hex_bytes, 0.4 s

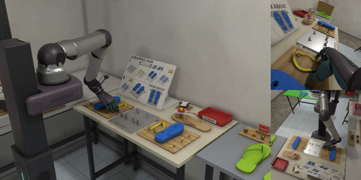R -161 787 1586, 23 95 23, 70 0 -71, 41, tips 15 8 125, 15 85 126, 6 44 75, -10 40 66, -22 39 60. Base. Camera 800, -1 38 92, 100 3 0

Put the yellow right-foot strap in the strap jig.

800800800800800800C617FE88080A80075C80A800800800800800800800800800800800800
